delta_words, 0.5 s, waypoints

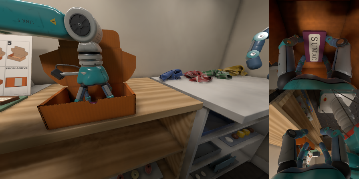R 227 17 136, -43 90 4, -69 -30 -65, 47, tips 0 -30 123, 30 0 123, 0 30 123, -30 0 123. L -120 147 264, 0 100 1, -88 -1 47, 73, tips 0 44 123, 42 0 123, 0 -43 123, -43 0 123. Base. Camera 162, 0 33 94, 100 0 0

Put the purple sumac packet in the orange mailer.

R right 0 open 1t500500500i500500500m500500500r500500500 L down 1 tipaway 0 open 15t500507500i509500500m500492500r492500500 B500500500
